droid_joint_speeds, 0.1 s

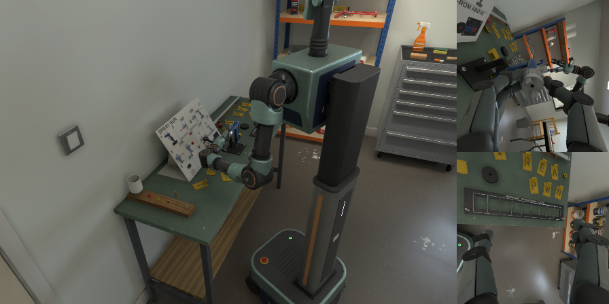R joints 7 41 123 28 -97 73, 509 -390 264, 48 -16 -86, 46 -79 40, 126, tips 0 -75 146, 12 74 147, -12 74 147. L joints -7 9 88 103 -67 60, 468 78 166, 40 -92 0, -33 -14 93, 29, tips 0 24 145, 12 -22 146, -12 -23 146. Torso joints 792. Base. Camera -547 962 979, 62 -54 -57, -67 -74 -3

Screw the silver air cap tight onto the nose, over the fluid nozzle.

[0.01, -0.02, 0.00, -0.01, -0.01, -0.01, 0.00, 0.000, 0.000, 0.000, 0.000, 0.000, 0.000, 0.000, 0.000, 0.000, 0.00, 0.00, 0.00, 0.01, 0.00, -1.94, 0.88, 0.000, 0.000, 0.000, 0.000, 0.000, 0.000, 0.000, 0.000, 0.000, 0.000, 0.000, 0.000, 0.00]
